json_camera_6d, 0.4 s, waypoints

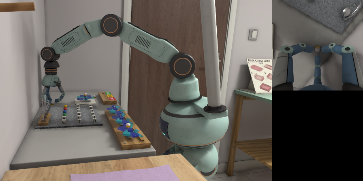R -442 62 1159, -5 98 19, -97 -1 -23, 25, tips 0 -21 132, 18 10 133, -18 10 132. Base. Camera 314, 4 -98 -19
{"arm": {"position": [-0.442, 0.062, 1.159], "rotation": [0.221, 0.198, -0.955, -0.974, -0.006, -0.227], "gripper": 0.025, "thumb": [0.000, -0.021, 0.132], "index": [0.018, 0.010, 0.133], "middle": [-0.018, 0.010, 0.132]}, "base": [0.000, 0.000, 0.000]}

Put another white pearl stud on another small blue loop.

{"arm": {"position": [-0.443, 0.077, 1.163], "rotation": [0.221, 0.199, -0.955, -0.974, -0.006, -0.227], "gripper": 0.026, "thumb": [0.000, -0.021, 0.133], "index": [0.018, 0.010, 0.132], "middle": [-0.018, 0.010, 0.132]}, "base": [0.000, 0.000, 0.000]}
